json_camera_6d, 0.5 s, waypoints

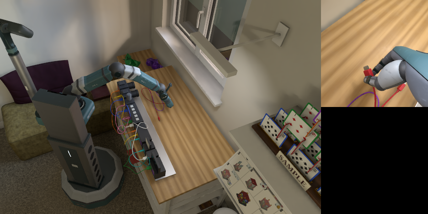R 67 -28 1983, -1 7 100, 51 86 -5, 0, tips 22 38 124, 16 58 125, 7 45 63. Base. Camera 2351, 4 -66 -75
{"arm": {"position": [0.067, -0.028, 1.983], "rotation": [0.859, -0.511, 0.041, 0.512, 0.857, -0.052], "gripper": 0.000, "thumb": [0.022, 0.038, 0.124], "index": [0.016, 0.058, 0.125], "middle": [0.007, 0.045, 0.063]}, "base": [0.000, 0.000, 0.000]}

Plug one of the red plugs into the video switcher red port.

{"arm": {"position": [0.093, -0.044, 2.004], "rotation": [0.475, -0.860, 0.187, 0.880, 0.467, -0.089], "gripper": 0.000, "thumb": [0.019, 0.055, 0.117], "index": [0.019, 0.040, 0.117], "middle": [0.006, 0.045, 0.062]}, "base": [0.000, 0.000, 0.000]}
